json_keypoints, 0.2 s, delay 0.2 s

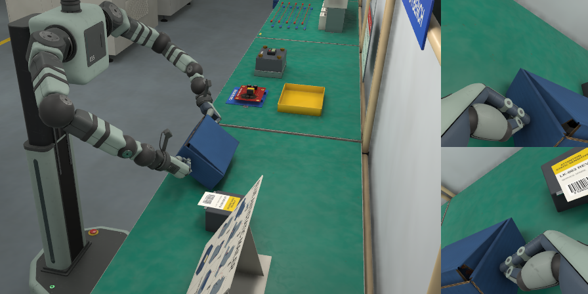R 501 -149 111, 2 96 -26, 79 -18 -59, 0, tips 10 39 102, 19 38 104, 3 42 105, -11 42 102. L 503 129 106, 0 -96 -29, -77 -19 61, 0, tips 12 -41 102, 20 -38 104, 3 -42 105, -10 -42 102. Base. Camera 935 -1534 940, -20 86 -47, 97 24 2
{"right": {"points": [498.1, -265.2, 142.3, 492.7, -147.7, 116.5, 508.5, -151.2, 104.7], "thumb": [10.4, 38.9, 102.0], "index": [18.5, 37.9, 104.1], "middle": [2.8, 42.2, 105.3], "ring": [-10.5, 42.1, 102.4]}, "left": {"points": [502.9, 243.5, 141.0, 495.2, 126.9, 112.1, 510.5, 130.6, 99.8], "thumb": [11.6, -40.9, 102.0], "index": [20.2, -37.9, 104.1], "middle": [3.0, -41.8, 105.3], "ring": [-10.2, -42.0, 102.3]}, "base": [0.0, 0.0, 0.000]}

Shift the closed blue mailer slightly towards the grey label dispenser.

{"right": {"points": [487.9, -261.9, 134.8, 485.2, -144.3, 109.2, 501.9, -147.8, 98.9], "thumb": [10.6, 36.7, 102.4], "index": [20.0, 41.0, 105.1], "middle": [2.8, 42.0, 104.7]}, "left": {"points": [494.1, 240.4, 133.7, 487.8, 123.7, 104.7, 504.6, 127.3, 93.7], "thumb": [13.7, -48.6, 99.3], "index": [17.0, -34.2, 102.5], "middle": [3.8, -37.4, 103.3], "ring": [-10.2, -42.7, 102.3]}}
